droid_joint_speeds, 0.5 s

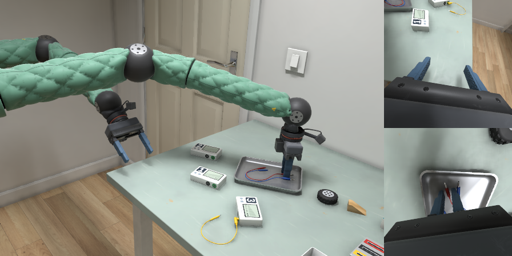R joints 100 17 113 52 -113 -75 -12, 828 -860 18, 0 0 -100, -79 -61 0, 18. L joints 92 -3 -101 99 -99 26 -170, 535 -480 58, -10 -80 -60, -99 13 0, 82. Torso joints 526. Camera -114 -1221 592, 71 57 -41, 64 -77 3

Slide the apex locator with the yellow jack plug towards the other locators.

[0.18, -0.08, -0.06, 0.29, -0.06, -0.01, -0.18, 0.84, 0.04, -0.26, 0.04, -0.10, -0.56, 0.30, 0.86, 0.25, 0.000]
